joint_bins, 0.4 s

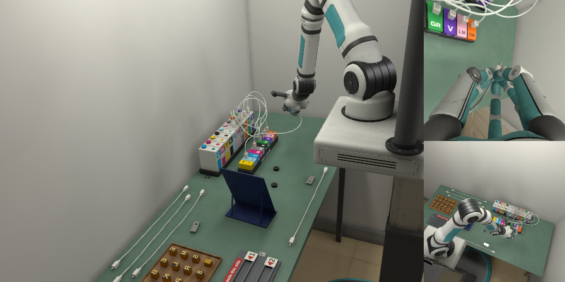R joints 45 40 129 15 -35 70, 426 -415 1015, 40 -60 -69, -69 -69 20, 9, tips 0 -12 148, 8 -2 143, 7 11 149, -5 11 144, -10 -6 144. Torso joints 866. Base. Camera -82 1171 1775, 45 -76 -48, -88 -46 -10

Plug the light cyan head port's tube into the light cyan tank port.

125 108 140 120 126 79 0 128 128 128 128 128 128 128 128 128 128 128 128 128 128 128 128 128 128 128
